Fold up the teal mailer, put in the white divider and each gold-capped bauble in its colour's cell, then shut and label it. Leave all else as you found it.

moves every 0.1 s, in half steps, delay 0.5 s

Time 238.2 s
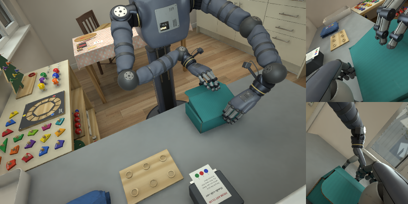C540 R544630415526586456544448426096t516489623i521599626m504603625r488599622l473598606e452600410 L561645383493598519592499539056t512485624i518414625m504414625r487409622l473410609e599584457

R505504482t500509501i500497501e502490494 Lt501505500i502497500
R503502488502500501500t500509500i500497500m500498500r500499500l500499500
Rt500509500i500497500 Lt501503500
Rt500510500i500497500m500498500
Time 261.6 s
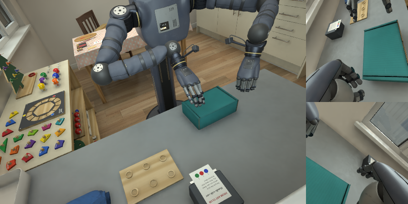C540 R522622393507599485539484410096t515489623i521604625m504604625r487605622l472602603e430585405 L577628407511598518553479582010t515466624i521442625m504441625r487440622l472438609e627570485

Ri502502499m502502500r502439462l506444490 Lt503479489
Rr503457446l507445460
Rt500499500i501501500r502484458l504472453
Rl500496472 Li500512495
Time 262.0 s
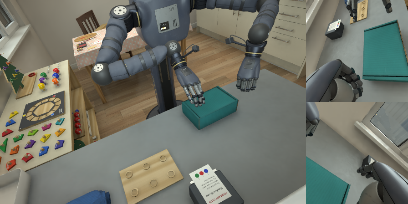C540 R522622393507599485540484410096t515489623i521604625m504604625r487600622l472601604e430585404 L577628407511598518553479582000t516455620i521446624m504445623r487440621l472438609e627570485

Rr500500495l499503491 Lt503484490
Rl500501497
Rl501500497 Lt499519505i500493502m500493502
Rl501500499 Lm500493503
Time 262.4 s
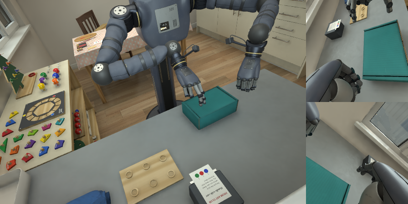C540 R522622393506599485540484410096t515488623i523606624m506606625r490540571l479537571e430585404 L577628407511598518553479582000t515451619i521445624m504447623r487440621l472438609e627570485

Rl501500499
Lt500507502i499498501
Lt500501501
Li499501500
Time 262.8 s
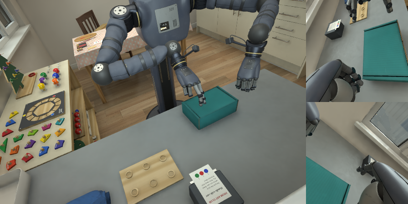C540 R522622393506599485540484410096t515488623i524606624m506606625r490540566l478539561e430585404 L577628407511598518553479582000t515451618i523445624m504447623r487440621l472438609e627570485

Lt500499500
hold
Lt500499500
hold
Lt501499501i499501499
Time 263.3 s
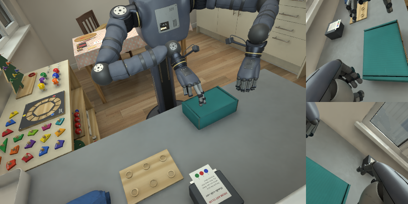C540 R522622393507599485540484410096t515488623i524606624m506606625r490540566l479539560e430585404 L577628407511598518553479582012t514467624i522439626m504441626r487440621l472438609e627570485

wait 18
R498500489497500501500t500511501i500495501m500495500
R496502478494500498500t500517501i500488501m500488500
R493502474492500497500t500516501i500487501m500488500
R492502473493500496500t500514500i500489500m500488500
R491502463491502496500t500513500i500489500m500488500e482492502
R488504453489502495500t500512500i500489500m500488500e476490503
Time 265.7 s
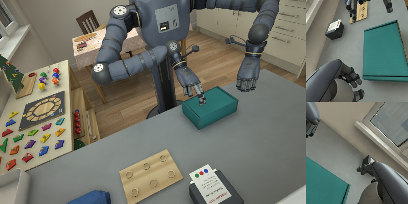C540 R522622393506599484540483410096t515491623i524604625m506605625r490540566l479539560e430585404 L577628407511598518553479582010t515466625i521441625m504441626r487440621l472438609e627570485

R487504448487500494500t500511500i500489500m500488500
R486504445487500494500t500509500i500488500m500488500
R486504442487500494500t500508500i500488500m500488500
R485504439484500494500t500504500
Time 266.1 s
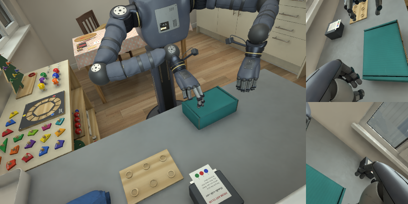C540 R521623386509597479539477411062t515511624i523587626m506588625r490540566l479539560e426584405 L577628407511598518553479582010t515466625i521441625m504441626r487440621l472438609e627570485

R485506439484500494500t500509498i500494499m500495499r500500499l500500499
R485506439486500493500t500501500i500496500m500497500r500500501
R485504437486502493500t500500501i500499500m500499500r500500501e487498505
R485504437483502493500t501515496i499491498m500492498r500501499l500500499e489500505
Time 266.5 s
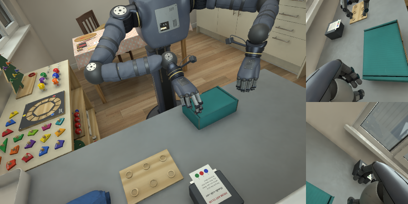C540 R518624374513594470537467413034t515523624i524572626m506572625r490540566l479539560e421583407 L577628407511598518553479582010t515466625i521441625m504441626r487440621l472438609e627570485

R486504438483500493500t500501500i500499500m501498500r500501500l500499500e491504506
R485506439486500493500t501510498i500495499m500495499r500500499l500500499e494508506
R486504442487500494500t499493502i501504501m500502501r500500501l500500501e497508505
R487504448486500495500m500502501e501508503
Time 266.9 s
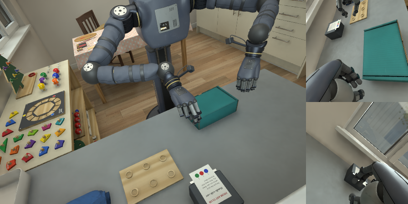C540 R515625360517590460535457417025t515527624i524566625m506567625r490540566l479539559e418584408 L577628407511598518553479582010t515466625i521441625m504441626r487440621l472438609e627570485

R488504451487500494500
R488506453489500495500
R491504463491502496500
R493502474492502497500t500499500
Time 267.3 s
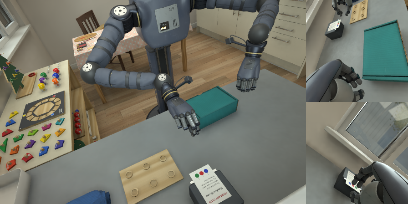C540 R512626347521584450533446422012t516535623i523562625m506563624r490540565l478539559e416585409 L577628407511598518553479582010t515466625i521441625m504441626r487440621l472438609e627570485

R496500478492500497500
R496500481
R496502488
R498500496498500499500
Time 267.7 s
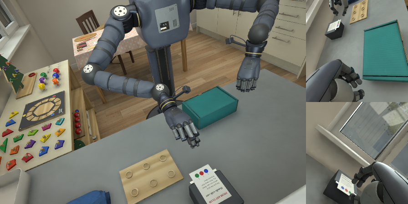C540 R510626337523579444531439427021t515529624i524565625m506565625r490541566l478539560e417587410 L577628407511598518553479582010t515466625i521441625m504441626r487440621l472438609e627570485

hold
hold
hold
hold
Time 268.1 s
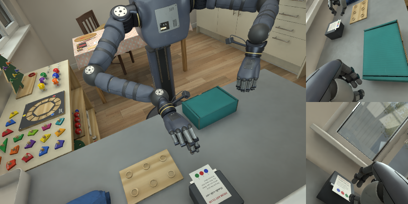C540 R509627332524577441530436429022t515528624i524565625m506565625r490541566l478539560e417588410 L577628407511598518553479582010t515466625i521441625m504441626r487440621l472438609e627570485

R500516500491500496500
R500532500480500491500
R499550502471500485500e517558526
R500554500467502485500
R504556493468500486500
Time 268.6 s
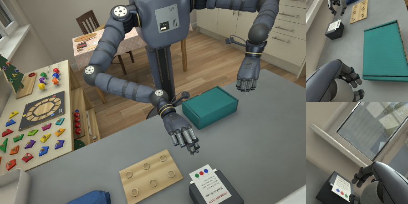C540 R509627332524577440530436430022t515528624i524565625m506565625r490541566l478539560e417588410 L577628407511598518553479582010t515466625i521441625m504441626r487440621l472438609e627570485

R508550484472500488500
R515530471483500493500
R520512460
R518500459
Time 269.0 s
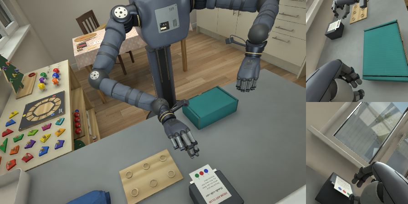C540 R509635332530562427523421443022t515528624i524565625m506565625r490541566l478539560e421599415 L577628407511598518553479582010t515466625i521441625m504441626r487440621l472438609e627570485

R513500466
R508500481
R503498492
hold
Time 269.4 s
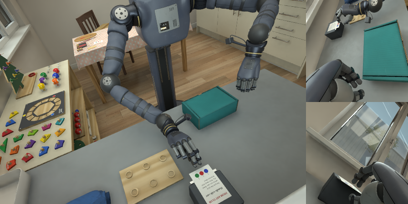C540 R512642326533550420519413454022t515528624i524565625m506565625r490541566l478539560e431605416 L577628407511598518553479582010t515466625i521441625m504441626r487440621l472438609e627570485

hold
Rt500504500i500496500m500496500
Rt500505500i500495500m500495500
Ri500495500m500495500
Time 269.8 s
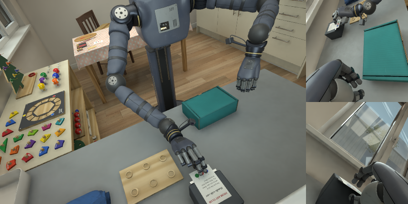C540 R514642321533550420519413454022t515528624i524565625m506565625r490541566l478539560e436605415 L577628407511598518553479582010t515466625i521441625m504441626r487440621l472438609e627570485

Rt500504500i500494500m500495500
Rt500504500i500495500m500495500
Rt500504500i500494500m500495500
Rt500504500i500494500m500495500
Rt500504500i500494500m500495500
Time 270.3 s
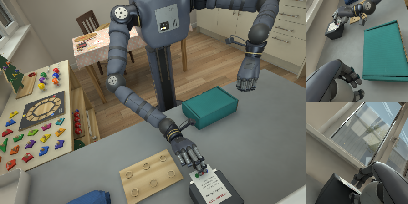C540 R514642321533550420519413454013t515533624i524561625m506560625r490541566l478539560e436605415 L577628407511598518553479582010t515466625i521441625m504441626r487440621l472438609e627570485

Rt500501499i499498499m500499499
Rt501506498i498497498m500498498r500500498l501500498
Ri499498498r500500497
Rr500500497l501500497
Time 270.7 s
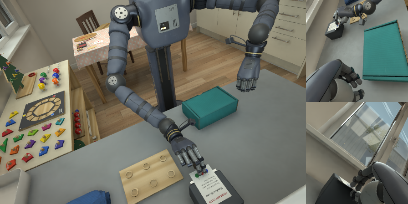C540 R514642321533550420519413454003t515537624i524554626m506555626r490541566l478539560e436605415 L577628407511598518553479582010t515466625i521441625m504441626r487440621l472438609e627570485

Ri500499499r500500497
Ri500499499r500500497l500500498
hold
Ri500499499r500501498l500501498
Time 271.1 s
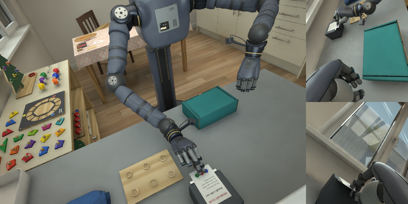C540 R514641321533550420519413454001t515537624i523552626m506553625r490541565l479539558e436605415 L577628407511598518553479582010t515466625i521441625m504441626r487440621l472438609e627570485

hold
hold
hold
hold
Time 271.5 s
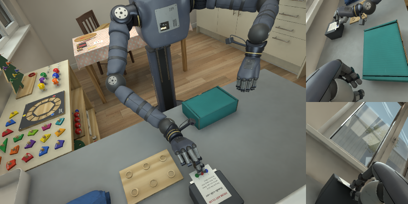C540 R514641321533550420519413454000t515537624i524552626m506553625r490541561l479540555e436605415 L577628407511598518553479582010t515466625i521441625m504441626r487440621l472438609e627570485

R500500500
R499488504498500499500
R497470508496498499500
R495452514492498497500
R492436519491500496500i500501499r500501499l500500499e465482495
R490428529491500496500t500504499i500502500
R491428542491500496500i500502500m500498499
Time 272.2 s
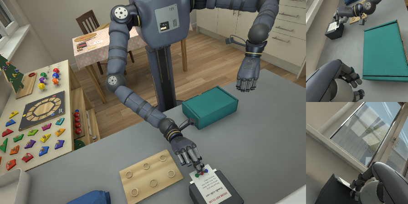C540 R514640321533549420518413454000t515538624i524551626m506553624r490541560l479540554e435605415 L577628407511598518553479582010t515466625i521441625m504441626r487440621l472438609e627570485

R495446576492498497500i500502500
R501468607
R503484625498498499500e454508529
R504492630498498499500e464510529
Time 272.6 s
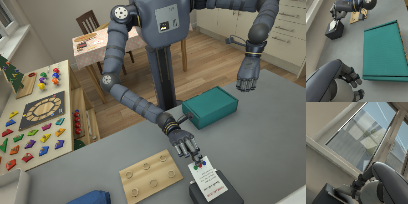C540 R513628325535544417517410460000t515539624i523549625m506553625r490542559l479540554e428602415 L577628407511598518553479582010t515466625i521441625m504441626r487440621l472438609e627570485

R504496633498498499500e470516530
R504498633498498499500e478522533
R505498631498498499500e485526533
R508498631498498499500e495530533
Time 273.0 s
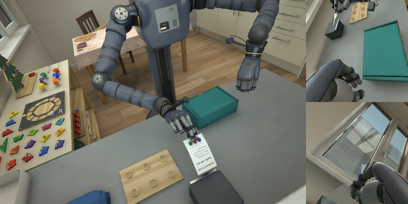C540 R512620345536541416516409463000t514539624i523549625m507553625r490542559l478540553e417602420 L577628407511598518553479582010t515466625i521441625m504441626r487440621l472438609e627570485

R521500623498498499500e513538531
R536504611e533546530
R556510593e555552525
R568514575e569554523
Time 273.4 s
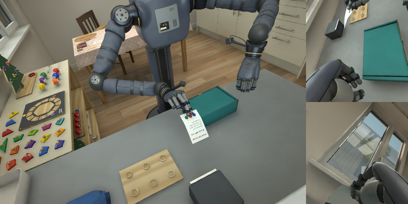C540 R513619374537540416516408464000t514539624i523549625m507553625r490542559l478540553e411606426 L577628407511598518553479582010t515466625i521441625m504441626r487440621l472438609e627570485

R574516562e576550523
R575516558500498500500e576542523
R564512548
R549510535
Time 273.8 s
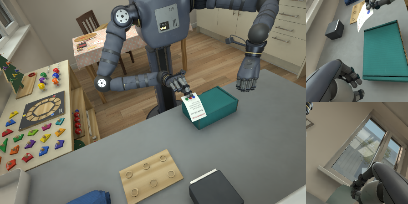C540 R520619397538539416516408464000t514539624i523549625m507553625r490542559l478540553e418615432 L577628407511598518553479582010t515466625i521441625m504441626r487440621l472438609e627570485

R525506520i501503500m499497499
hold
R500500500
hold
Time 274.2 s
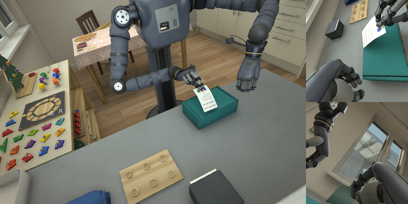C540 R535622409538539416516408465000t514539624i523549625m507553625r490542559l478540553e433624437 L577628407511598518553479582010t515466625i521441625m504441626r487440621l472438609e627570485

R500502500 L497500501
R500516500 L483500500
R500534500 L466502501
R496542507 L455504499
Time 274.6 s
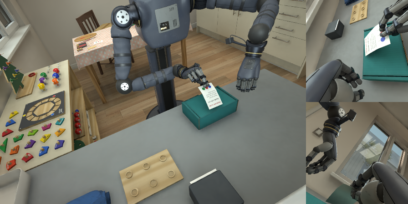C540 R538623412539539416516408465000t514539624i523550625m506552625r490542559l478540553e437626439 L577628407511598518553479582010t515466625i521441625m504441626r487440621l472438609e627570485

R492542516 L451504498
R492540519e499506512 L449504497e485500473
R494536516e502504508 L448504499500502500500
R497524508 L445502496
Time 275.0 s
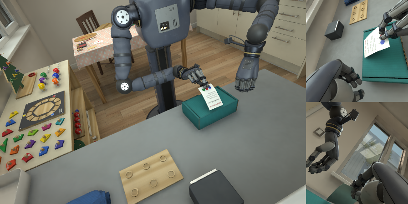C540 R538627412539539416516408465000t514539624i523550625m506552625r490542559l478540553e437626440 L574628407511598518553479582010t515466625i521441625m504441626r487440621l472438609e626570483

L439506497
L437508496
L439510497
L449518497
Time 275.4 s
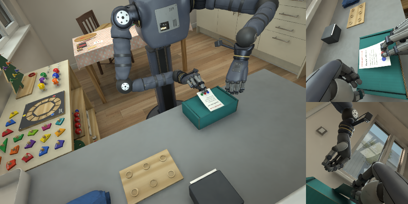C540 R537635415539539416516408465000t514539624i523550625m506552625r490542559l478540553e436628442 L563629407512598518554479582010t515466625i521441625m504441626r487440621l472438609e623571478

L461528500
L477534502
L489534502
L497530501
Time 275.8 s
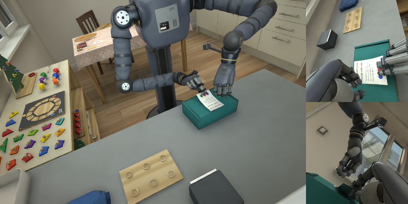C540 R537636415539539416516408465000t514539624i523550625m506552625r490542559l478540553e437628443 L550630406512598518554479581010t515466625i521441625m504441626r487440621l472438609e617573470

L500526500
Rt499504498i500502499m500499499 L502516501
R499498502 L503512502
Rt500505498i500499499 Li501495502
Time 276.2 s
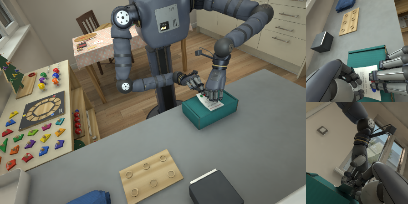C540 R537636415539539416516408464000t514539624i523550625m506552625r490542559l478540553e436628443 L544637406512598518554479581010t515466625i521441625m504441626r487440621l472438609e614577468

Rt500507499i500497500m500498500 Lm500497502
Rt500505499i500498500m500499500 Li501494503m500496502
R499496502t500501499i500500499 Li501493503
R500496500t500499499i500502499m500501499 Li501492503m500495502
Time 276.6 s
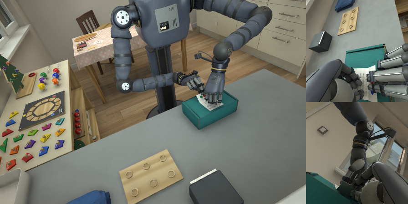C540 R537637415539539416516408464000t514537624i523551625m506551624r490542559l478540553e437628443 L544639406511598517554480582007t515466625i521444624m504443624r487440621l472438609e613578468

R500496500t500498500i500503500m500503500 Li500491502
R500496500t500497500i500505500m500504500 Li500490502
Rt500497499i500505500m500505500 Lm500495502
R500498500t500496499i500508500m500508500r500499503l500500502 Li501490503
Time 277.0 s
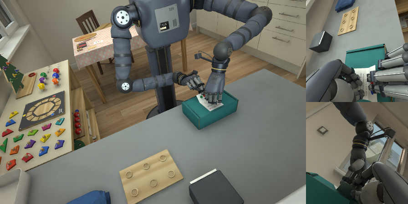C540 R537636415539539416516408465000t514537625i523550625m506551624r490542559l478540553e436628443 L544639405511598517554480582008t515466625i521445625m504442625r487440621l472438609e613578468

Rt501496500i500507501m500507501r500498503 Li501489503
Rt501498500r500498504
R499500502m500502501r500499503l500500502 Li501488503
R498500503i500501500
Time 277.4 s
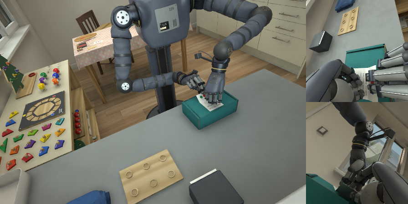C540 R537636415539539416516408465008t514532624i523555624m506555624r490542559l478540553e436628443 L544639406511598517554480582009t515466625i521444624m504441625r487440621l472438609e613578468

R498500506t501501500r500500502l500500502 Lm500495503
R496500509t501502499l500500502 Li500487503
R493500514t501504499l501499503
R492500519l501499502 Li501486503m499495503
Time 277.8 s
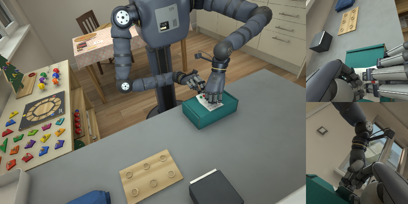C540 R536635415539539416516408465020t514527624i523562625m506562625r490540564l478540556e436628443 L544639406511598517554480582009t515466625i521443625m504441625r487440621l472438609e613578468

R493498522t500505499 Lm499494503
R492498523 Li501486503
R492500519t499503500 Li501486503
R493502514 Li501486503
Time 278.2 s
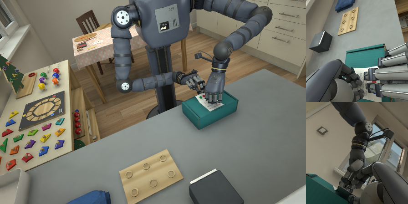C540 R536636416539539416516408465021t516526625i523563625m506562625r490540565l478540559e436628443 L544639406511598517554480581009t515466625i521443625m504442625r487440621l472438609e613578468

Rt499500500
hold
Li501485503m499494503
Lm499494502
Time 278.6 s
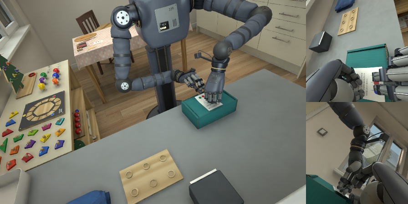C540 R534635421539539416516408465017t516531624i523563625m506562625r491540566l479539560e434629446 L544639406511598517554480582010t515466625i521442625m504441625r487440621l472438609e613578468

hold
Lm500494502
hold
R501502496
hold
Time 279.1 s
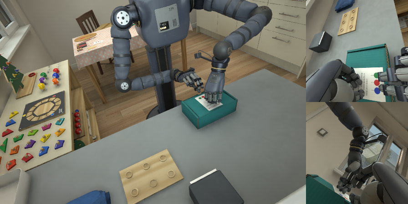C540 R533635423539539416516408465017t515531624i523563625m506562625r491540566l479539560e434629446 L544639406511598517554480581010t515466625i521441625m504441625r487440621l472438609e613578468

hold
Li500485503
hold
R494502506503500502500 L503506495
R485504522509500504500 L505490489501498498500e500484493
R484514528516500508500 L515482471m500496502
R487528523522500510500e488502511 L526488447500498500500m500502500
R492538512524500511500 L524502446i500509499m500505499
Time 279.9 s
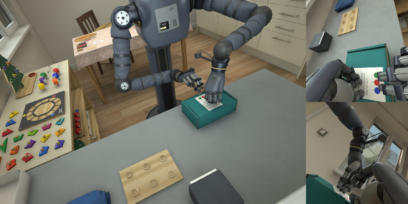C540 R533635422539539416516408465017t515531624i523563625m506562625r491540566l479539560e434629446 L544639406511598517554480582010t515466625i521441625m504440625r487440621l472438609e613578468

R498544503524500511500 L515522467i500513498m500504498
R501542498518500510500 L505526489i500511498
R504534493509500504500 L504520501i500506498m500501499
R505524489 L503518514
